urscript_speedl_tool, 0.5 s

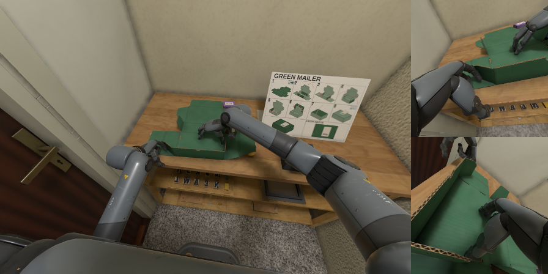R 29 599 490, -2 100 3, -94 -3 33, 96, tips 17 -12 121, 29 106 123, 6 107 125, -18 107 121. L -193 586 378, 36 93 6, 15 0 -99, 43, tips 17 -5 122, 27 -86 123, 6 -44 75, -13 -40 66. Base. Head 8 50. Camera 615, 0 77 64, 100 0 0

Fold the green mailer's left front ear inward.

speedl(in_tool([0.000, 0.000, 0.000, 0.00, 0.00, 0.00]), a=5) # right
rq_move(22) # right
set_thumb([0.000, 0.000, 0.000]) # right
set_index([0.000, 0.000, 0.000]) # right
set_middle([0.000, 0.000, 0.000]) # right
set_ring([0.000, 0.000, 0.000]) # right
speedl(in_tool([0.058, -0.028, -0.001, 0.06, -0.34, 0.31]), a=5) # left
rq_move(255) # left
set_thumb([0.003, -0.057, -0.009]) # left
set_index([-0.004, 0.053, -0.012]) # left
set_middle([0.000, 0.000, -0.009]) # left
set_ring([0.000, 0.000, -0.010]) # left
set_base([0.000, 0.000, 0.000])
set_head([0.00, 0.00])
